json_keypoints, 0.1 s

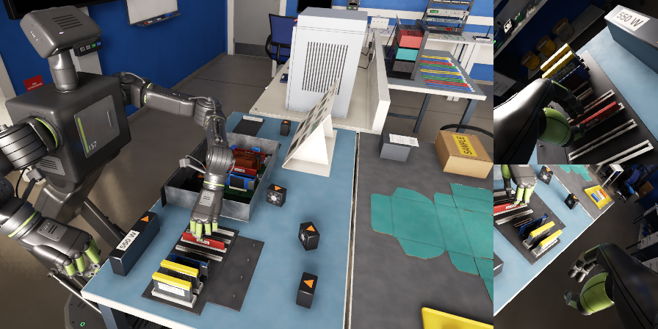R 349 -403 192, 1 0 -100, 96 26 1, 21, tips 15 28 124, 23 65 125, 6 64 125, -10 40 66, -22 39 59. L 484 -112 61, 0 1 -100, 0 100 1, 13, tips 15 -33 125, 24 -61 125, 6 -61 125, -10 -40 66, -21 -39 59. Base. Camera 789 -715 745, -24 80 -56, 95 30 3
{"right": {"points": [348.2, -403.2, 312.5, 329.7, -408.5, 192.2, 369.3, -397.7, 192.7], "thumb": [15.2, 28.5, 124.1], "index": [23.4, 64.7, 125.2], "middle": [6.0, 64.4, 124.8], "ring": [-9.8, 40.3, 65.9], "little": [-21.6, 39.4, 59.1]}, "left": {"points": [483.8, -114.0, 180.7, 484.4, -95.8, 60.9, 484.3, -129.1, 60.5], "thumb": [14.8, -32.5, 124.5], "index": [23.7, -60.8, 125.2], "middle": [6.4, -60.7, 125.5], "ring": [-9.6, -40.1, 66.0], "little": [-21.4, -39.3, 59.5]}, "base": [0.0, 0.0, 0.000]}

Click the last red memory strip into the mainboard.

{"right": {"points": [348.2, -403.4, 312.4, 329.7, -408.6, 192.2, 369.4, -397.8, 192.6], "thumb": [15.2, 28.0, 124.2], "index": [23.4, 65.6, 125.3], "middle": [5.5, 65.2, 124.8], "ring": [-9.8, 40.7, 65.8], "little": [-21.4, 39.4, 59.1]}, "left": {"points": [483.9, -114.0, 174.6, 484.4, -95.8, 54.9, 484.4, -129.1, 54.4], "thumb": [14.7, -31.8, 124.8], "index": [23.6, -61.1, 125.4], "middle": [6.4, -61.7, 125.5], "little": [-21.4, -39.3, 58.9]}, "base": [0.0, 0.1, 0.000]}
